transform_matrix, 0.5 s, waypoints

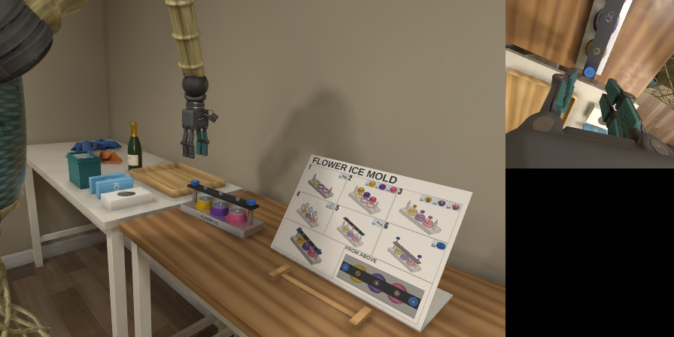R 725 -74 219, 1 0 -100, -99 17 -1, 49. Base. Camera -172 -769 451, 86 44 -25, 47 -88 6
matrix: -0.167 -0.986 0.012 0.725 -0.986 0.167 -0.003 -0.074 0.001 -0.012 -1.000 0.219; gripper: 0.049
base: 0.000 0.000 0.000

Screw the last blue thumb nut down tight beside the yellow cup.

matrix: -0.165 -0.986 0.009 0.726 -0.986 0.165 -0.002 -0.074 0.001 -0.009 -1.000 0.234; gripper: 0.050
